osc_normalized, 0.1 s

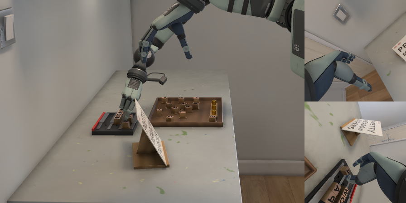R 600 -238 56, 33 -7 -94, 21 98 0, 20, tips 12 17 105, 13 62 105, 5 38 55, -8 34 49. L 521 213 329, 0 0 -100, -100 0 0, 81, tips 13 10 103, 18 -89 104, 3 -89 105, -11 -90 102. Base. Camera 642 1303 540, -8 -96 -28, -100 9 -4

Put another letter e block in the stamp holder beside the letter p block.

[-0.115, -0.011, 0.008, 0.004, 0.038, -0.018, 0.43, 0.000, 0.000, 0.000, 0.000, 0.000, 0.000, 0.000, -0.001, 0.008, 0.000, 0.000, 0.010, 0.000, 0.000, 0.000, 0.000, 0.000, 0.000, -1.00, 0.000, 0.000, 0.000, 0.000, 0.000, 0.000, 0.000, 0.000, 0.000, 0.000, 0.000, 0.000, 0.000, 0.000, 0.000]
